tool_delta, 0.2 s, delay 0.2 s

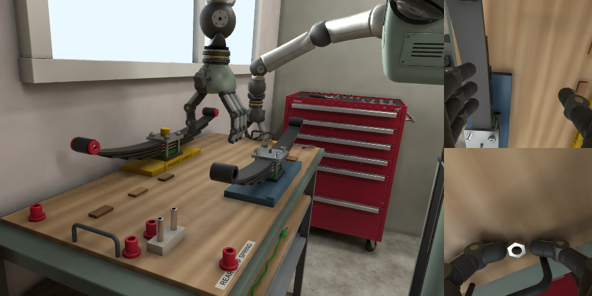R 154 332 1395, 1 100 0, -66 0 75, 22, tips 0 -21 128, 23 103 129, 0 19 130, -23 103 129. L -12 153 717, 0 100 -1, -91 1 41, 93, tips 0 56 145, 23 -54 147, 0 -54 147, -23 -54 147. Base. Camera 343, 1 26 97, 100 -5 0

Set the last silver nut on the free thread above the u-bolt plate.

R499499503500500500490t500504501i500500500m500495501r500500500 L500500500500500500501t500500500i500500500m500500500r500500500 B500500500
